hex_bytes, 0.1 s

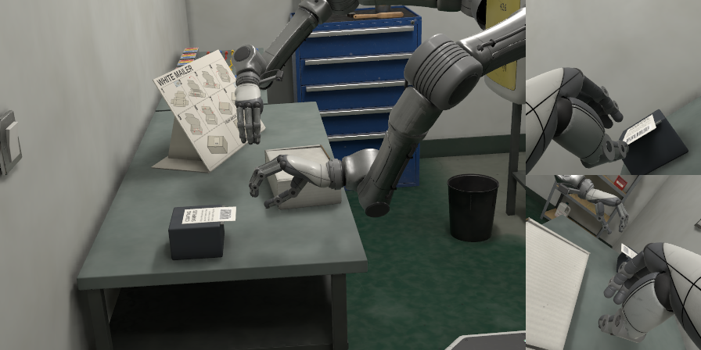R -56 569 1787, -1 97 -26, -5 -26 -96, 24, tips 15 31 134, 24 71 136, 6 71 136, -11 71 132. L -36 585 1427, -77 64 -1, 64 77 1, 26, tips 15 -29 135, 25 -72 136, 6 -72 136, -11 -73 131. Base. Camera 1580, -2 35 94, 100 6 0

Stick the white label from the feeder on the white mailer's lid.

800800800800800800C5780080080080080080080080080080080080080580585A82B8017FFBF1800800800800800800800800800800800800800800800
